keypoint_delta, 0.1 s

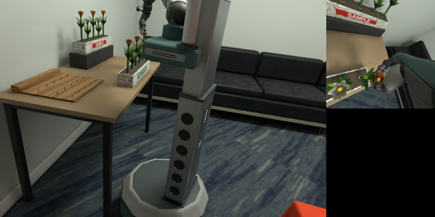R -125 225 1801, 19 95 -23, -41 30 86, 26, tips 14 24 124, 24 62 125, 5 67 125. Base. Camera 1281, 5 43 90, 99 -11 0

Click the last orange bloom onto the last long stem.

R500503500494505513506496487t503528491i498487495m500485494 B500500500
